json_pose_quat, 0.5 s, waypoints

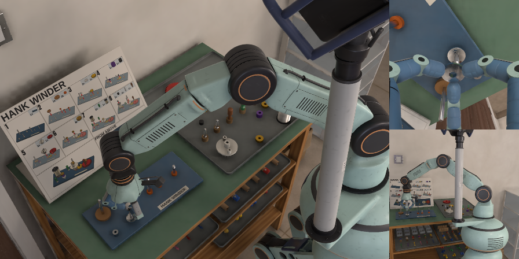R 290 525 76, 0 -1 -100, -39 92 -1, 24, tips 0 -21 132, 17 9 132, -17 9 132. Base. Camera -310 821 1162, 49 -43 -76, -66 -75 0
{"arm": {"position": [0.290, 0.525, 0.076], "rotation": [0.003, 0.200, -0.980, 0.006], "gripper": 0.024, "thumb": [0.000, -0.021, 0.132], "index": [0.017, 0.009, 0.132], "middle": [-0.017, 0.009, 0.132]}, "base": [0.000, 0.000, 0.000]}

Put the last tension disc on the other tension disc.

{"arm": {"position": [0.289, 0.526, 0.070], "rotation": [0.002, 0.200, -0.980, 0.003], "gripper": 0.009, "thumb": [0.000, -0.017, 0.130], "index": [0.011, 0.006, 0.129], "middle": [-0.011, 0.005, 0.128]}}
